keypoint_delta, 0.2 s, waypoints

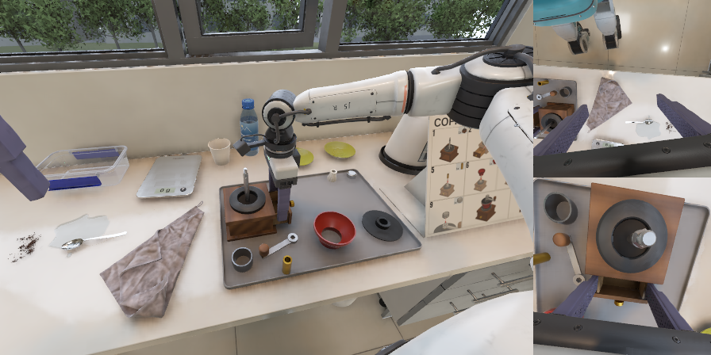R 30 416 392, 1 100 1, -20 0 98, 83. L -291 135 125, 0 100 0, -91 0 -41, 128. Base. Camera 466, 0 64 77, 100 0 0

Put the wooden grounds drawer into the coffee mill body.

R498499500505501474495500525 L500500500 B500500500
